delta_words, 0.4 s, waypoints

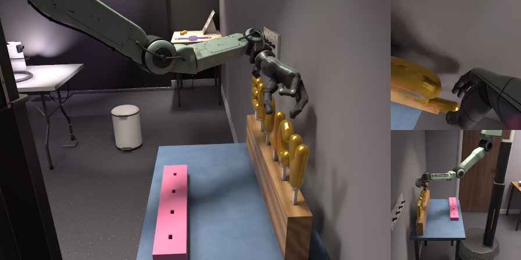R 237 363 978, -26 66 -70, 94 0 -34, 47, tips 19 23 148, 30 89 150, 8 90 150, -13 48 79. Base. Camera 670, -2 39 92, 100 4 0

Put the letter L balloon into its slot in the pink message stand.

R left 3 down 9 near 8 tipaway 0 close 7t500505500i500496500m500495500r500500500 B500500500
